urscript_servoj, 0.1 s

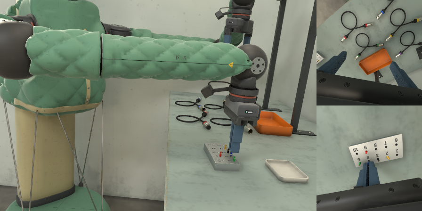R joints 90 16 -89 80 90 -91 12, 865 73 48, -1 0 -100, -78 63 1, 3. L joints 83 67 -56 118 101 -115 53, 619 400 256, 0 0 -100, 0 100 0, 110. Torso joints 490. Camera 1233 -548 311, -70 67 -24, 67 74 8
servoj([1.5672, 0.2868, -1.5564, 1.3924, 1.5652, -1.5810, 0.2174]) # right
rq_move(247) # right
servoj([1.4413, 1.1761, -0.9689, 2.0662, 1.7594, -2.0134, 0.9166]) # left
rq_move(0) # left
set_torso([0.490])

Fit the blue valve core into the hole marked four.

servoj([1.5623, 0.2867, -1.5579, 1.3930, 1.5608, -1.5771, 0.2181]) # right
rq_move(255) # right
